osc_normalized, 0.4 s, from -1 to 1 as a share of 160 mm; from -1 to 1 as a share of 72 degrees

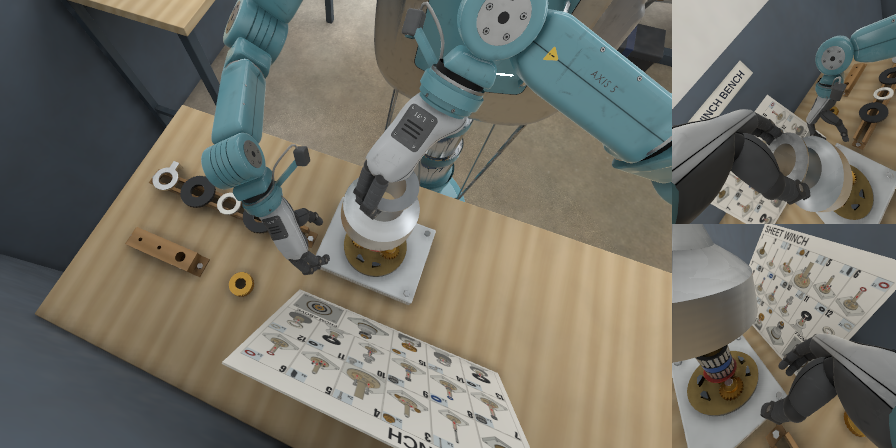R 479 -147 122, -37 32 -87, 86 47 -20, 55, tips 15 12 125, 22 82 126, 5 82 126. L 422 -53 309, 0 0 -100, -94 34 0, 61, tips 15 -6 125, 21 -84 125, 4 -81 124. Base. Camera 643 -20 725, -32 -17 -93, -39 92 -4

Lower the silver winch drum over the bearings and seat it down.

[0.000, 0.000, 0.000, 0.000, 0.000, 0.000, -0.15, 0.000, 0.000, 0.000, 0.000, 0.000, 0.000, 0.000, 0.000, 0.000, 0.002, 0.003, -0.021, 0.000, 0.000, 0.000, 0.03, 0.000, 0.000, 0.000, 0.000, 0.000, 0.000, 0.000, 0.000, 0.000, 0.000, 0.000, 0.000]
